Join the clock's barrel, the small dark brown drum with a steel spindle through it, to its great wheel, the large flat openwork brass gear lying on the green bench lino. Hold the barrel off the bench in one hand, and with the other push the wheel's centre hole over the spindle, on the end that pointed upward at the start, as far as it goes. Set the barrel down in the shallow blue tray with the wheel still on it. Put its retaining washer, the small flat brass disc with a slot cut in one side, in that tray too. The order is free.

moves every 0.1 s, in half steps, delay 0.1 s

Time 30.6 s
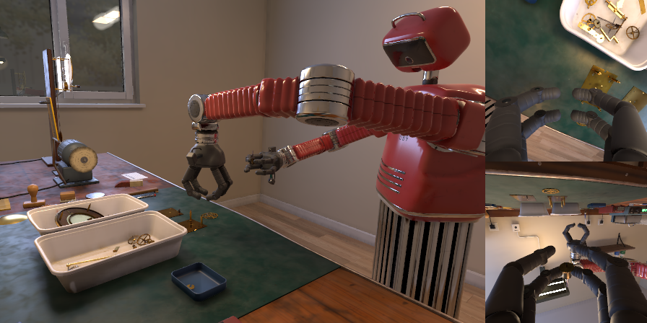C511 R509557524440500420580500440031t518477647i518523646m482514644r482488644e607545624 L477566466501600499406501534015t518515631i518484631m482485631r482515631e534498412

L498516610501478502500
L498528606500480500500
L498544589500482500500
L499556569501484502500
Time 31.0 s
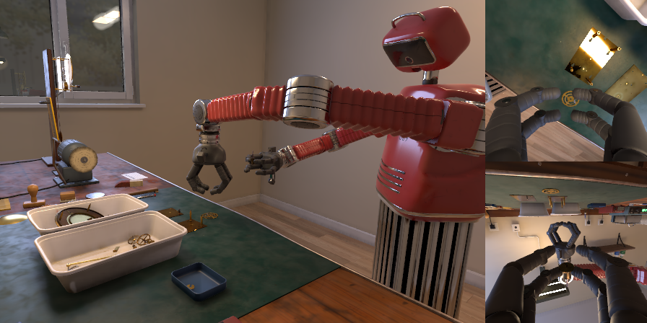C511 R509557524440500420580500440031t518477647i518523646m482514644r482488644e607545624 L476571489501600500402501519015t518515631i518484631m482485631r482515631e533504434

L498554540501490502500
L500540517501496502500
L501520504
hold
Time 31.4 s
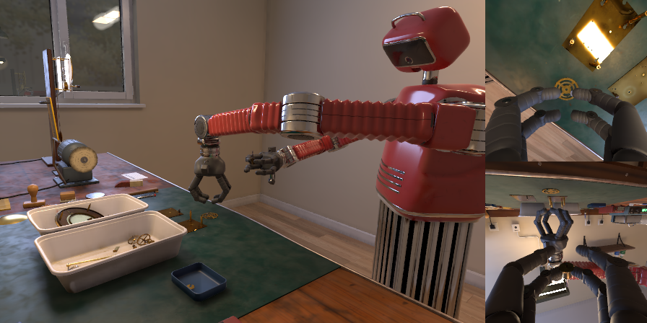C511 R509557524440500420580500440031t518477647i518523646m482514644r482488644e607545624 L476582497500600500401500512015t518515631i518484631m482485631r482515631e533510440

hold
hold
hold
L503522501t500503500i500498500m500497500r500503500
L504546499t500506500i500494500m500493500r500507500
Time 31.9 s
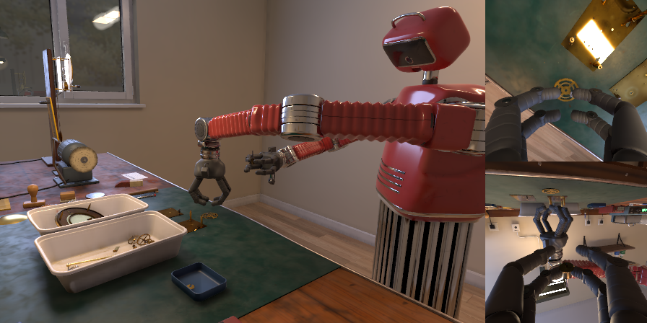C511 R509557524440500420580500440031t518477647i518523646m482514644r482488644e607545624 L475583497500600500401500512015t518516631i518484631m482485631r482515631e533511440

L504550499t500509501i500491500m500490500r500509500
L500534500t500510501i500489500m500489500r500511500
L502518499t500511501i500489500m500489500r500511500
Lt500508500
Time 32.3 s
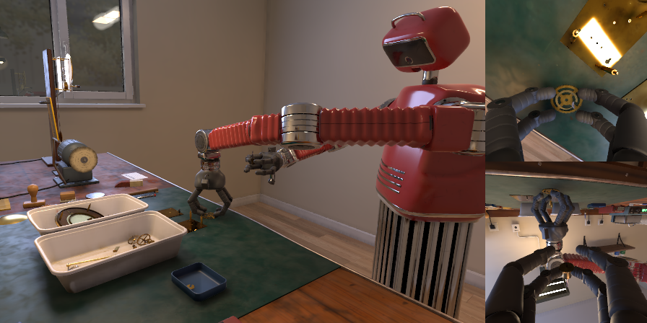C511 R509557524440500420580500440031t518477647i518523646m482514644r482488644e607545624 L476592497500600500401500512034t518525631i518475631m482474631r482526631e534515442

L502502499t500507501i500494500
Li500498500
Li500498500
Lt500501500
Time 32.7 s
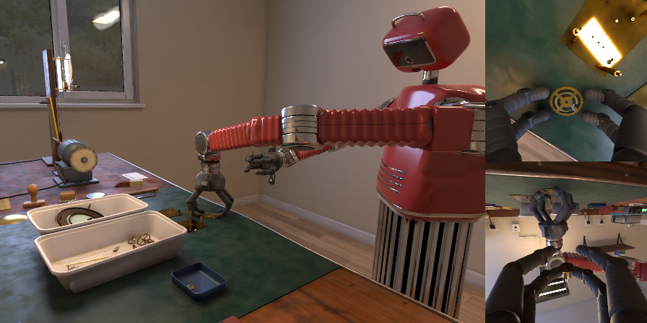C511 R509557524440500420580500440031t518477647i518523646m482514644r482488644e607545624 L476592497500600500401500512049t518533631i518468630m482468630r482531630e534516442

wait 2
Lt500497500i500503500m500503500r500497500
Lt500493500i500507500m500507500r500493500
Lt500490500i500510500m500510500r500490500
Lt500494500i500505500m500505500r500495500
Lt500502500i500500501m500500501
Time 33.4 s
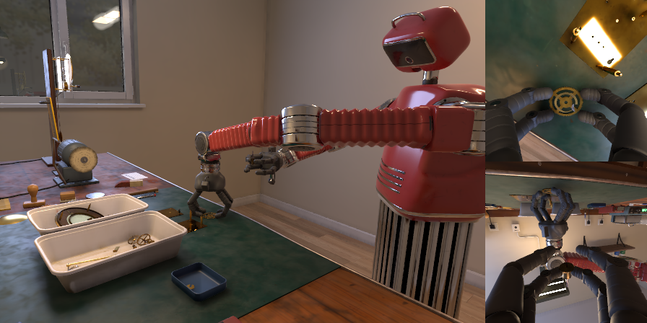C511 R509557524440500420580500440031t518477647i518523646m482514644r482488644e607545624 L476592497500600500401500512037t518527631i518474631m482474631r482525631e534516441

Lt500498497i500506497m500506497r500494497
Lt500494496i500512494m500512494r500488494
Lt500490496i500517492m500517492r500483492
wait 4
L502494499
L502486499
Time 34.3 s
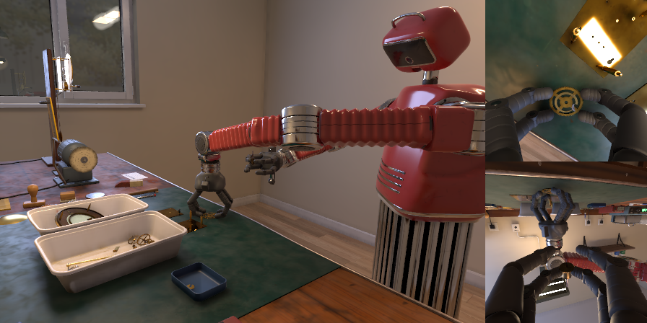C511 R509557524440500420580500440031t518477647i518523646m482514644r482488644e607545624 L476592497500600500401500512036t519527630i518474630m482475630r482526631e534515441

L503466501500496500500
L504446502500492500500
L504420502502482499500e500450493
L505400504503472498500
